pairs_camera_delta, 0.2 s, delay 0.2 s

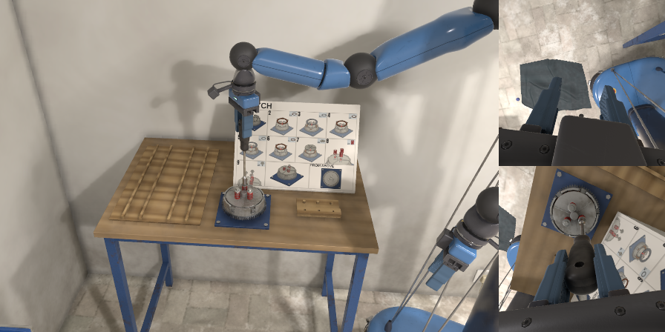R -17 -105 1292, -1 83 56, -48 -49 72, 31. L 430 255 1021, -35 79 51, 42 -35 83, 50. Base. Camera 920, 1 -83 -56

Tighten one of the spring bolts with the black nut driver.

R: position x=+0 y=-5 z=-3 rotation rx=-0.1 ry=+8.7 rz=+6.0 grip=-9 | L: position x=+0 y=+0 z=+0 | base forward=+0 left=+0 turn_left=+0.0
